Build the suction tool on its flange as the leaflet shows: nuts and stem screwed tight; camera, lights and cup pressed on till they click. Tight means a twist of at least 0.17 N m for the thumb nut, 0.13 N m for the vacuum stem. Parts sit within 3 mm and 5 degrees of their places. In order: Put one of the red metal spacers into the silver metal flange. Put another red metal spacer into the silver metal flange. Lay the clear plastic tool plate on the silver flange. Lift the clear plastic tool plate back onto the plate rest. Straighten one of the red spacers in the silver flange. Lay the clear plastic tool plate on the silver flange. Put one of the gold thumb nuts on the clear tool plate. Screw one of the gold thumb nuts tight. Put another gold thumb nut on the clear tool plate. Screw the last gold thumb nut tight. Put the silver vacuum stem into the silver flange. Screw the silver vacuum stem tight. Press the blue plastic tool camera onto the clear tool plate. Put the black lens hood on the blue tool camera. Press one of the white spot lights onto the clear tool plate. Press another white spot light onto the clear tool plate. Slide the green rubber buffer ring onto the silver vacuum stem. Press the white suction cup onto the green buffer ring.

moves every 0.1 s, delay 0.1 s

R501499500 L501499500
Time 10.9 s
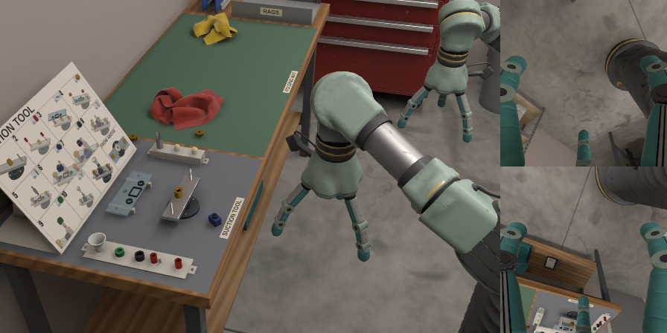C538 R603681522500600500462500407142t500418647i571541647m429541647e649647568 L529663420500600500538500593142t500582647i571459647m429459647e576626372

hold
hold
hold
L502499499
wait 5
B502499500
B506497500
B511495499
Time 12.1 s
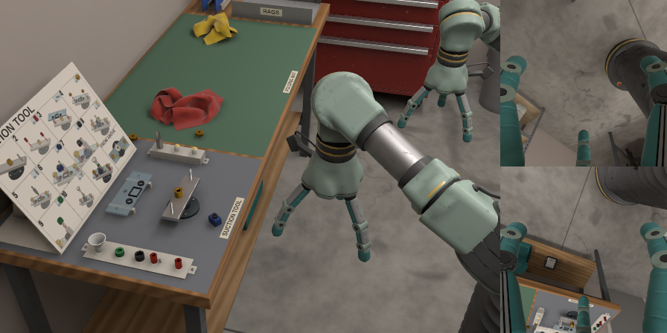C538 R603681522500600500462500407142t500418647i571541647m429541647e648647569 L529663420500600500538500593142t500582647i571459647m429459647e576626373

B517492498
B523489498
B529486498
B535484497
B540482496
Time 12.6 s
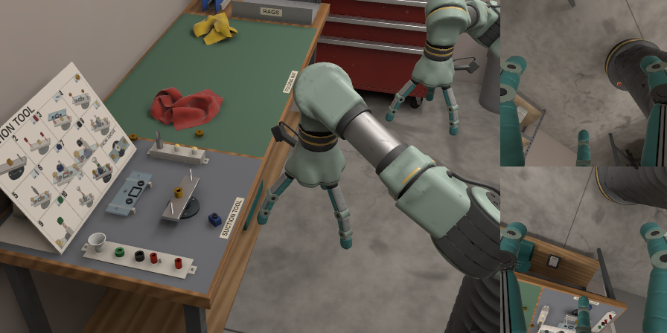C538 R597681530500600500462500408142t500418647i571541647m429541647e642647576 L522663428500600500538500592142t500582647i571459647m429459647e569627381

B543480496
B547478496
B551476496
B554475496
B556474495
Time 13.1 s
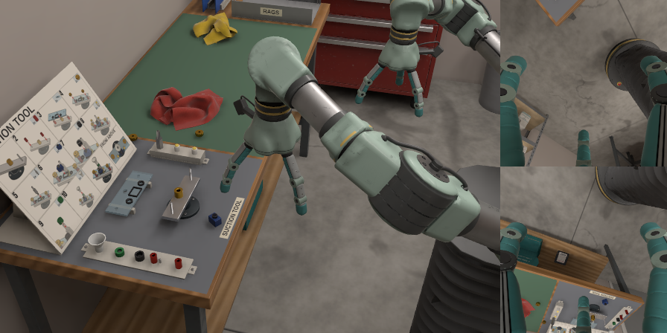C538 R581681549500600500460500408142t500418647i571541647m429541647e628647595 L505663448500600500540500592142t500582647i571459647m429459647e551627400

R501499500 B558473495
B559472495
B559472495
L502498500 B559472495
B559473495
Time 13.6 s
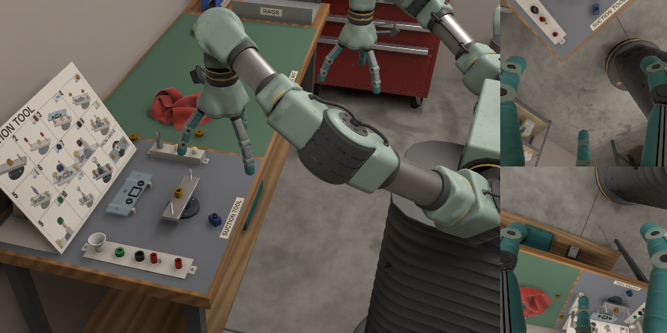C538 R561681575500600500459500409142t500418647i571541647m429541647e608647620 L483663476500600500541500591142t500582647i571459647m429459647e529627426

B558473495
B556474495
B553475495
B550477496
B546478496
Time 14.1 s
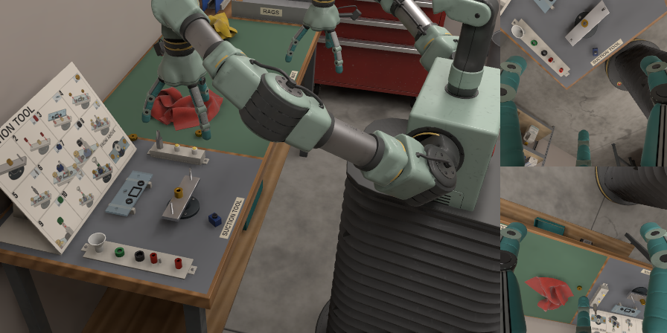C538 R540681603500600500457500410142t500418647i571541647m429541647e587647649 L460663506500600500543500590142t500582647i571459647m429459647e503626457

B542480496
B537483497
B532485497
B527487498
B522490498
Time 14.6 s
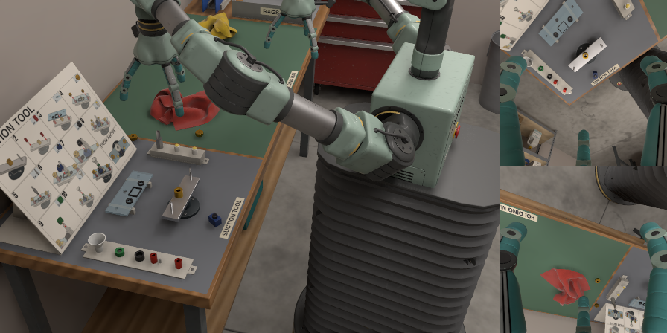C538 R528681621500600500456500410142t500418647i571541647m429541647e576647665 L446663524500600500544500590142t500582647i571459647m429459647e490626474

B516493499
B509496499
hold
hold
hold
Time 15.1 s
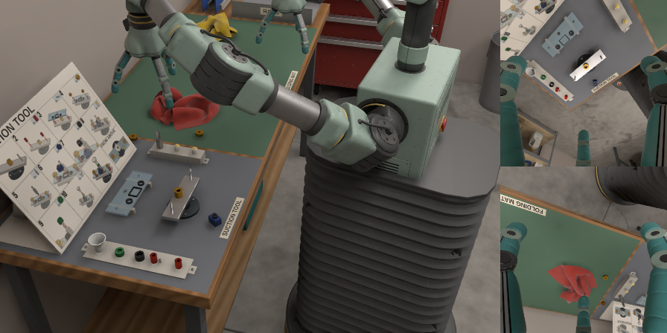C538 R524681626500600500456500410142t500418647i571541647m429541647e573647669 L442663530500600500544500590142t500582647i571459647m429459647e486626478

hold
hold
hold
hold
hold
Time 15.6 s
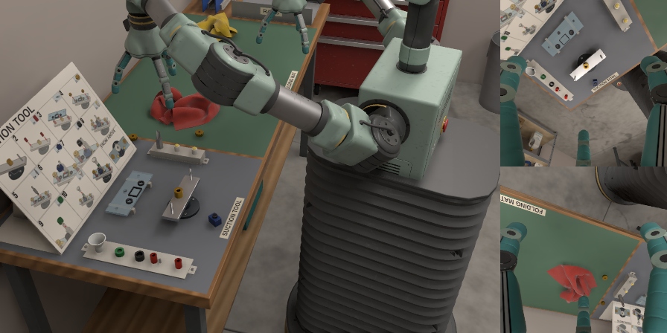C538 R524681626500600500456500410142t500418647i571541647m429541647e573647669 L442663529500600500544500590142t500582647i571459647m429459647e486626478

L502499498t500499500i499501500m501501500
L502502495t500491500i492505500m508505500
L503507490t500488500i490506500m510506500
L506515480t500489500i490506500m510506500
L508522470t500492500i491505500m509505500
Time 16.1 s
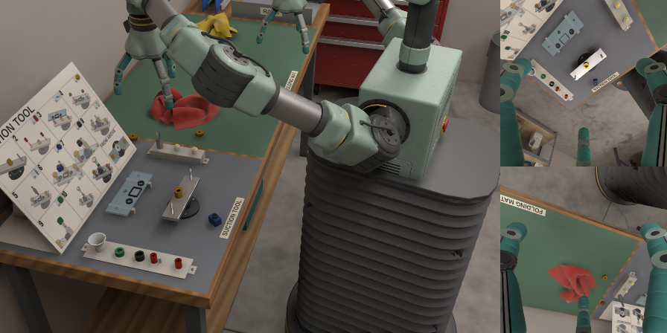C538 R524681626500600500456500410142t500418647i571541647m429541647e573647669 L443664528500600500544500590132t500574647i564463647m436463647e486627476

R501499499 L510529460t500494500i490505500m510505500
L511533455t500495500i490505500m510505500
L512535453t500495500i490505500m510505500
L512535453t500493500i490506500m510506500
L512535453500499500500t500492500i490506500m510506500
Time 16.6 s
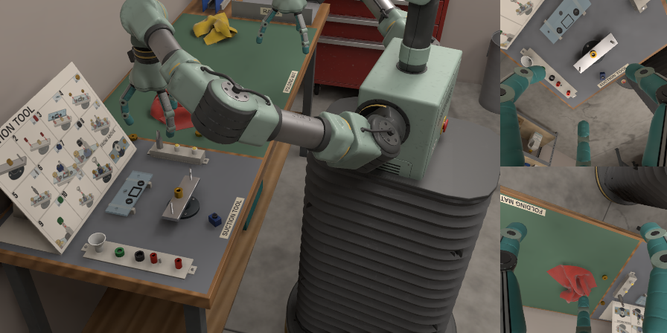C538 R524681625500600500456500410142t500418647i571541647m429541647e573647669 L447678510500600500544500590102t500563647i549471647m451471647e488638454

L512535453t500492500i490506500m510506500
L512536454t500492500i490506500m510506500
L512536454t500492500i490506500m510506500
L512538455t500491500i490506500m510506500
L512539456t500489500i489506500m511506500
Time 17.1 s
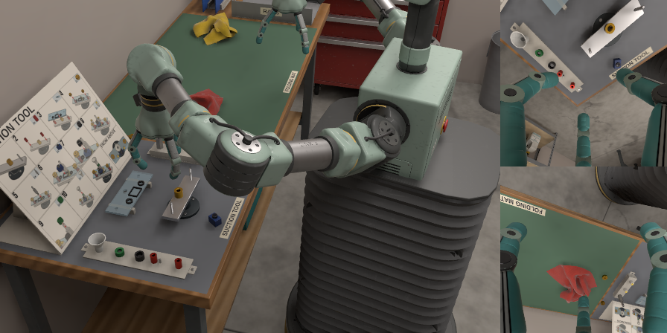C538 R524681625500600500456500410142t500418647i571541647m429541647e573647669 L451692493500600500543500590074t500552647i536479647m464479647e493649438

L511542459t500488500i489507500m511507500
L510543461t500488500i489507500m511507500
L509546465t500487500i495503500m505503500
L509548469t500487500i495503500m505503500
L508548476t500487500
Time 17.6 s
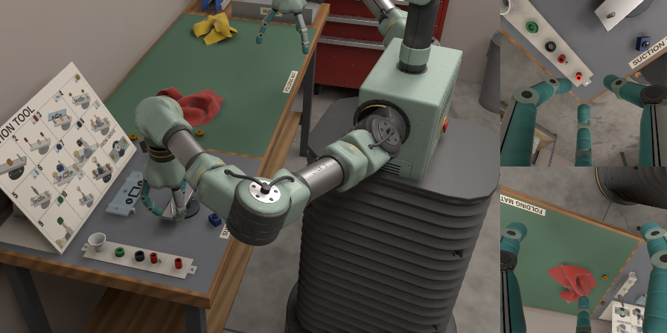C538 R524681625500600500456500410142t500418647i571541647m429541647e573647669 L455710475500600500544500590040t500535647i522488647m478488647e502663424

L506544482t500493497i489506495m511506495
L504535490t500497499i499500499m501500499
L503525495t500499500
L502514499
hold
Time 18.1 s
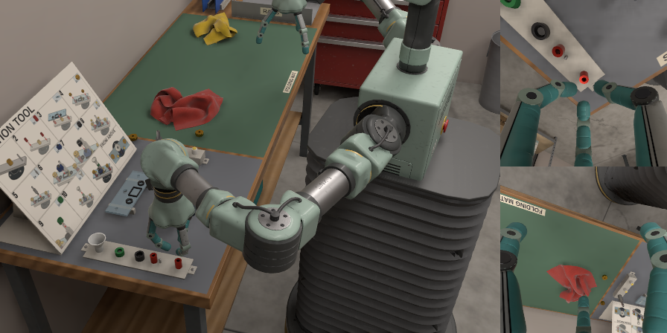C538 R524681625500600500456500410142t500418647i571541647m429541647e573647669 L457729468500600500544500590027t500523646i518490646m482490646e508672419

Lt500499500i501500501m499500501
hold
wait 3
L502496500
hold
hold
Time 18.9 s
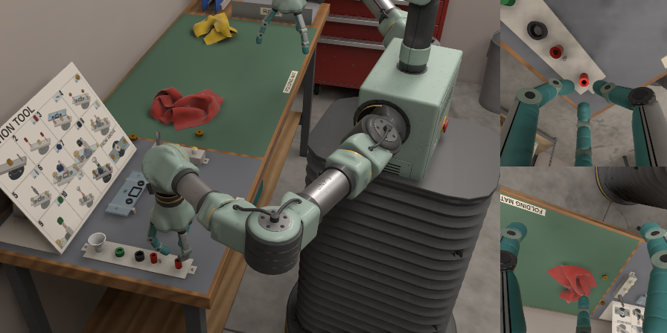C538 R524681625500600500456500410142t500418647i571541647m429541647e573647669 L457730468500600500544500590028t500522646i519489647m481489647e508672419

hold
hold
L501505501
L501512501500499500500
L502521501
L502524501
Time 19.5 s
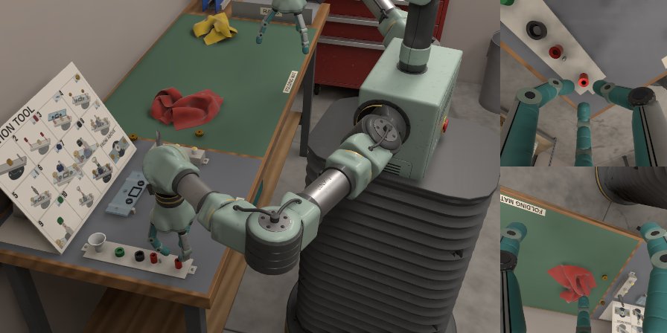C538 R524681625500600500456500410142t500418647i571541647m429541647e573647669 L457732468500600500543500590028t500522646i519489647m481489647e508672419

L502522501
L501516501
hold
L501502500
hold
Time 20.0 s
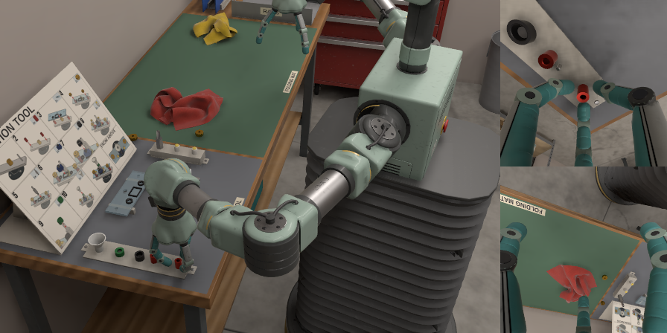C538 R524681625500600500456500410142t500418647i571541647m429541647e573647669 L457740468500600500543500590028t500522646i519489647m481489647e507674419

hold
Lt500495500i495503500m505503500
hold
hold
Lt500495500i495503500m505503500
Lt500495500i495503500m505503500
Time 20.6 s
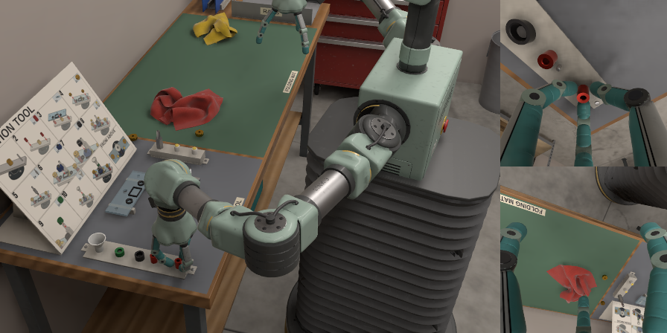C538 R524681625500600500456500410142t500418647i571541647m429541647e573647669 L457740468500600500543500590018t500517646i515492647m485492647e507674419

Li495503500m505503500
Lt500499500i498501499m502501499
Lt500495497i492504495m508504495
Lt500490494i486508491m514508491
Lt500487493i483510489m517509489
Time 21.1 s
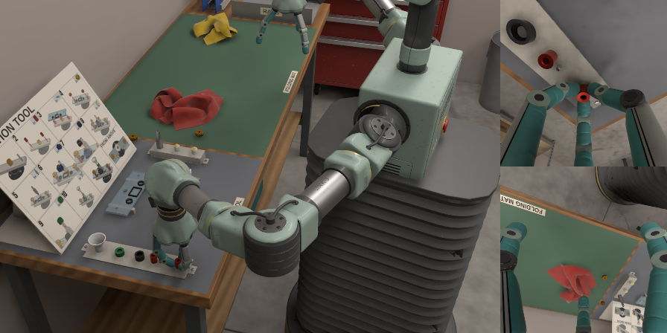C538 R524681625500600500456500410142t500418647i571541647m429541647e573647669 L457740468500600500543500590012t500514647i512493647m488493647e507674419

L501497500
L501494500m516508491
L501489501
L501485501
L502480503
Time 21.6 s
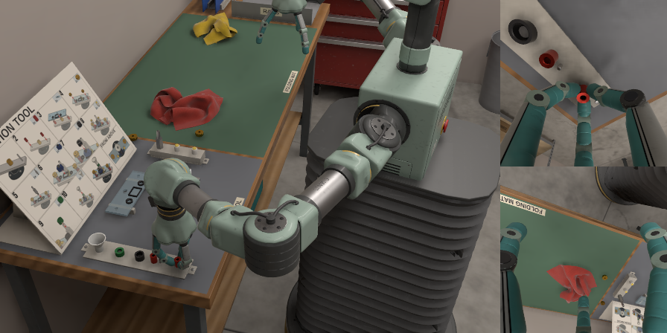C538 R524681625500600500456500410142t500418647i571541647m429541647e573647669 L457738468500600500543500590010t500513646i512494646m489494646e508673419

L502473506
L502467517
L502463532
L503464546e473472526
L503468556e468470533
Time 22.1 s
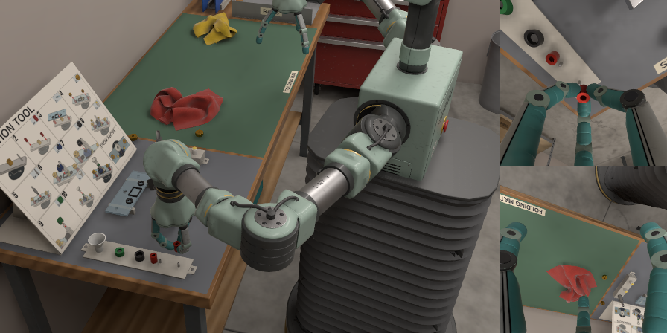C538 R524681625500600500456500410142t500418647i571541647m429541647e573647669 L457726475500600500543500590010t500513646i512494646m489494646e503668423

L504474561
L504480564
L505484565
L505487565
L504488566
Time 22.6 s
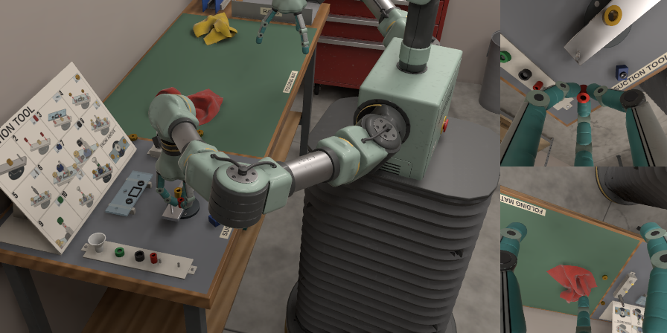C538 R524681625500600500456500410142t500418647i571541647m429541647e573647669 L458717500500600500543500590010t500513646i512494646m489494646e489658440

L504490567
L504494565m516506491
L504500561
L503506550
L503511534
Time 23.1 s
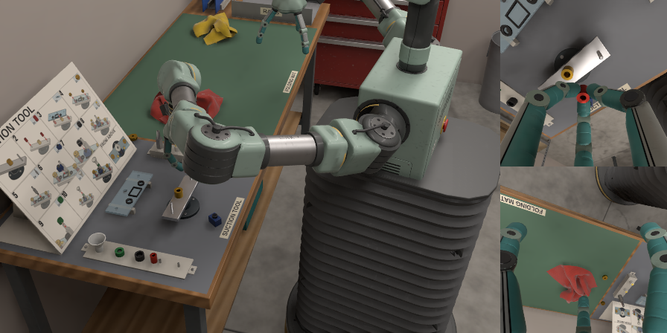C538 R524681626500600500456500410142t500418647i571541647m429541647e573647669 L459715527500600500543500590010t500513646i512494646m489494646e478654462

L502511518
hold
hold
hold
hold
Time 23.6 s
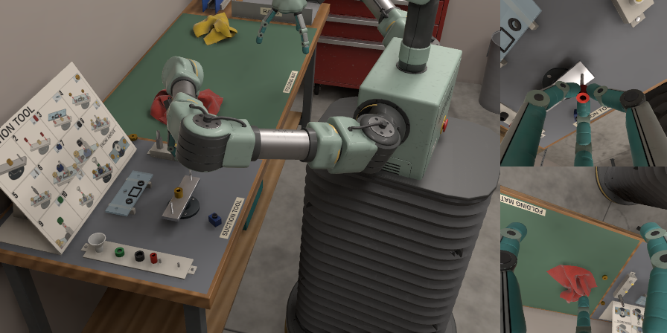C538 R524681625500600500456500410142t500418647i571541647m429541647e573647669 L459719534500600500543500590010t500513646i512494646m489494646e477655466

hold
hold
L501499499
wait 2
L502503498500501501500
L502506497500501502500
L502508497
L501508497500500502500
